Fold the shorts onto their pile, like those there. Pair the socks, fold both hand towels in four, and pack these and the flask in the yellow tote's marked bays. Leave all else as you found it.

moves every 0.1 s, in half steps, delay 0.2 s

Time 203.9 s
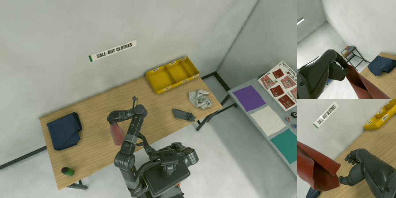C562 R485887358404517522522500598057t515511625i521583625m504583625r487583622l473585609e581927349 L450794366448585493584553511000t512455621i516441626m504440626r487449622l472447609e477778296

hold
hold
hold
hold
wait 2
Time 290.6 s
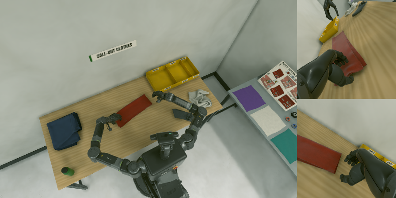C562 R532902462477597498447489584044t514518624i521577625m504577625r487577622l473579609e628873412 L441928412511599509421514440051t515486625i521420625m504420625r487420622l472417610e413866321

hold
L502500504499500502500
L505502511
L507506514498500503500
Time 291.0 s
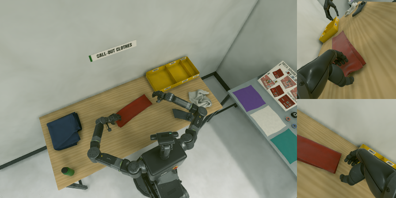C562 R532902462477597498447489584044t514518624i521577625m504577625r487577622l473579609e628873412 L440928413510599508421513440053t515487625i521419625m504419625r487419622l473416610e413866321

L507510514497500505500
L506514509497500505500
L503514502
L501512498
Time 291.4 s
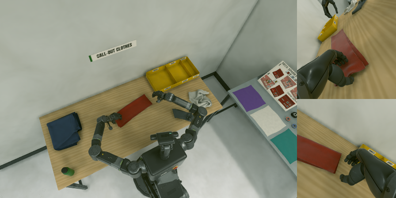C562 R532902462477597498447489584044t514518624i521577625m504577625r487577622l473579609e628873412 L442931415508600506421510440053t515487625i521419625m504419625r487419622l473416610e415866325

L501508498e501498506
L499508497
Lt499501500
hold
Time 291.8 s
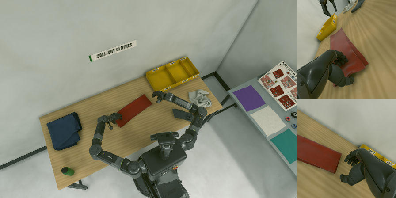C562 R532902462477597498447489584044t514518624i521577625m504577625r487577622l473579609e628873412 L442931415507600506421509440054t516487624i521419625m504419625r487419622l473416610e415866326

hold
L501508498t499499500i500502500m500502500r500502500l500501500
L503508499t500494500i500503500r500506500l500506500
L504508501t501481497i500509499m500505499
L504508501502500497500t501474496i499512499m500506499
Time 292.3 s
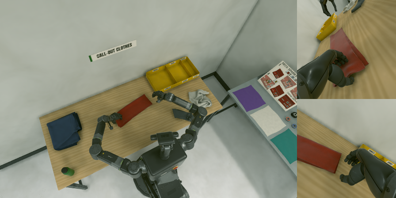C562 R532902462477597498447489584044t514518624i521577625m504577625r487577622l473579609e628873412 L442931415507600506421509440053t516488624i521420625m504420625r487421622l473419610e415866326

L504506501t502466490i499517497m500510498r500503500l500503500
L501504498502500497500t501481495m500509499r500506500l500506500
L502504497t500496500i500508499r500508500l500508500
L502502497502500497500t499505503m500504501r500507500l500507500
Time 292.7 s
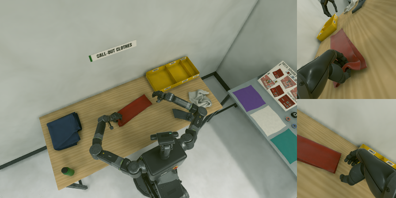C562 R532902462477597498447489584044t514518624i521577625m504577625r487577622l473579609e628873412 L443932417509599507421512440009t517456618i520434623m504430623r487427622l472425610e415867327

L501502498502500497500t499508503i500501500m500501501r500503500l500503500
L501504498502500497500t499513504i501497501r500499500l500499500
L503504499502502497500t499515504i501495502m500498501r500497500l500497500
L503502499502500497500t499509503i500497502m500500502r501500500l500500499
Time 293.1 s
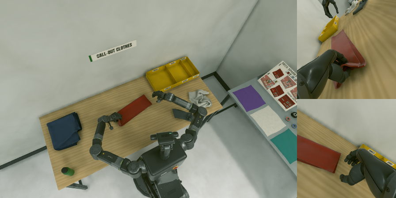C562 R532901462477597498447489584044t514518624i521577625m504577625r487577622l473579609e628873412 L443932417511599509421515440015t516464622i521436624m504433624r487433622l472431610e415868326

L506504499502500497500t499506501i500498501r500501500
L504506498503500495500t499503501i500501500r500503500l500502500
L503506499503500495500t500498500i500502500m500501500r500506500l500505500
L503506499503500495500t501488497i500507498m500503498l500505500
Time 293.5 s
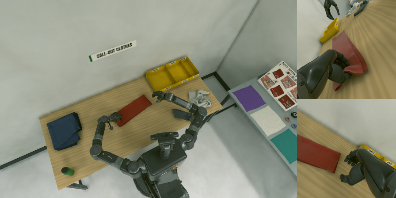C562 R532901462477597498447489584044t514518624i521577625m504577625r487577622l473579609e628873412 L444931417514598511422518440023t515471624i521433625m504433626r487433622l472431609e416869326

Lt501480494i500510497m500505498l500504500
Lt501484495r500502500l500502500
Lt500494498i500504499l500502500
Lt500499500i500502500m500501500r500501500
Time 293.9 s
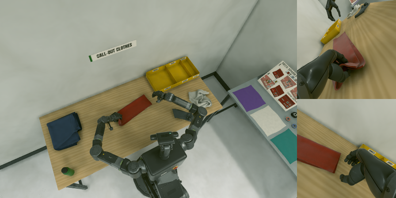C562 R532902462477597498447490584044t514518624i521577625m504577625r487577622l473579609e628873412 L445932418517598513422521441007t516459621i521439624m504436624r488438622l472436609e416870325

Lt500502501i500501500
Lt499503502m500500501r500502500l500501500
Lt499504502i500500501
Lt499503501l500502500
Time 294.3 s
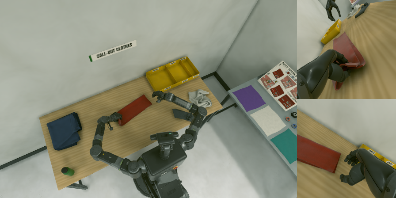C562 R532902462477597498447489584044t514518624i521577625m504577625r487577622l473579609e628873412 L445932418517598513422521441010t516463623i521439624m504437625r488440622l472438609e416870325

Lr500502500
Lm500501500l500502500
Lt500502501
Lt500503501
L501504498501500498500
L503504499503500495500t500504501i500499500r500499499l500498500
L503504499506500492500t499502501i500501500m500503500r500498499l500497500
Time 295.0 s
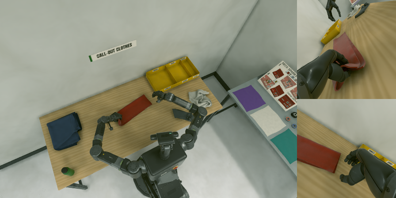C562 R532902462477597498447489584044t514518624i521577625m504577625r487577622l473579609e628873412 L445932418517598513423522441011t516464623i521439625m504437625r488441622l472440609e416871325

L503506499506502492500t500494498i500503499m500501500r500501500l500501500
L506506499504502493500t501481493i499510497m500504499
L507506500506500494500t503469486i499516494m501507497
L503502499506500494500t504468483i499518492m501508496r500501500
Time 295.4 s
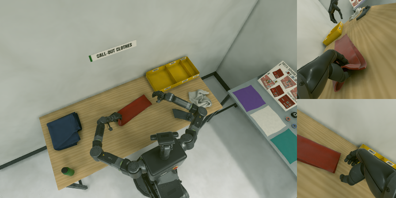C562 R532902462477597498447489584044t514518624i521577625m504577625r487577622l473579609e628873412 L445932418522596517423528442006t516461622i521441624m504439624r488442622l472440609e416873325

L502502497504500493500i499519492m500508496r500501500
L502502497503500495500t504470483l500501500
Lt504470483i499520492m500508497r500501500
Li500521492m501509497r500501500l500502500
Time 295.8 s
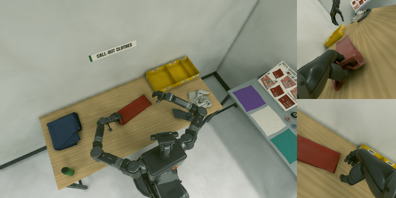C562 R532901462477597498447489584044t514518624i521577625m504577625r487577622l473579609e628873412 L446932419526594520425533443003t515458622i520440625m504441624r488443622l472441609e416875323

Lt505469483r500502500
Li501522491
Lt504468482m500510496r500502500l501501500
Ll501502500
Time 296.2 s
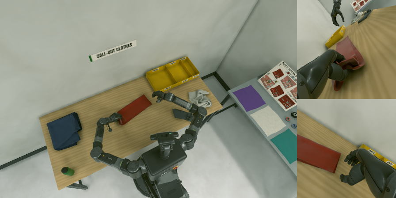C562 R532902462477597498447489584044t514518624i521577625m504577625r487577622l473579609e628873412 L446932419526594520425533443002t516458622i522441625m504441624r488444622l472443609e416876323

Li490518492r500502500
Li490517493m501511496
Li493520492
L498502499500500500500i498522490
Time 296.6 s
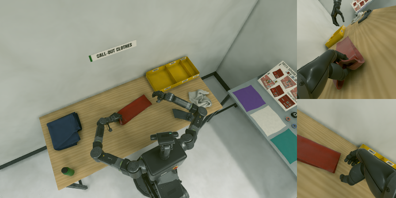C562 R532902462477597498447489584044t514518624i521577625m504577625r487577622l473579609e628873412 L446932419526594520425533443000t514455621i523441625m503441625r487446622l473445609e416876323

Lt507470483i499523490l500501500
Lr500502499
Lm502512494
Lm502513494
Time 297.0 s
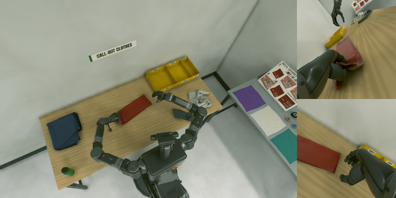C562 R532902462477597498447489584044t514518624i521577625m504577625r487577622l473579609e628873412 L446932419527594521425534443000t512455621i521441625m503440626r487447622l473446609e416876323

L502500497
L502492497499500502500r500501500
L501480498497500505500
L503464499496500507500
L502452501494502508500e493460507
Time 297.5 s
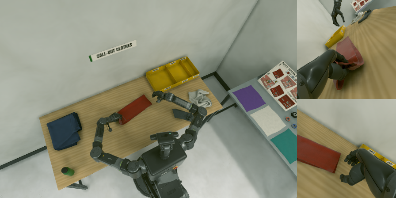C562 R532902462477597498447489584044t514518624i521577625m504577625r487577622l473579609e628873412 L446929419525595519425531442000t512455621i521442625m504440626r487447622l473446609e416874323

L502450501493502510500e493456510
L505450503491500511500e497458512
L508452506491500511500e500460514
L513452509492500512500e503458521
